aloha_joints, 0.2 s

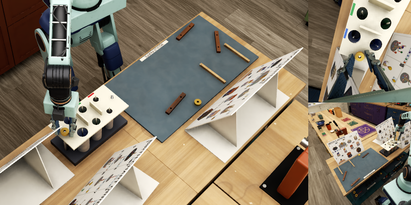R joints 44 45 8 69 -6 66 -170, 501 -389 143, 0 0 -100, 72 70 0, 36. Torso joints 407. Base. Camera 1296 -801 1539, -41 42 -81, 62 78 9
[0.772, 0.783, 0.144, 1.210, -0.111, 1.156, -2.969, 0.26, 0.407, 0.000, 0.000, 0.000]

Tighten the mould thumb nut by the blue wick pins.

[0.772, 0.783, 0.143, 1.211, -0.111, 1.156, -2.967, 0.26, 0.407, 0.000, 0.000, 0.000]
